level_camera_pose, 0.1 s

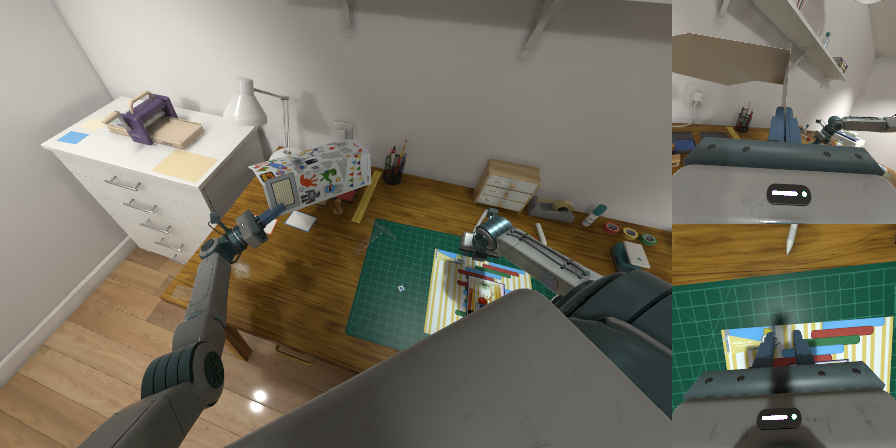R 440 787 523, 15 94 31, 95 -5 -31, 26. L -153 580 537, 79 -33 52, 45 -26 -85, 0. Head -26 50. Camera 836, 0 77 64, 100 0 0
R610697381515594531595495469026 L462645384579467552545474415000 E500500

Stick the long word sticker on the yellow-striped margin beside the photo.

R610692381515594531595495469026
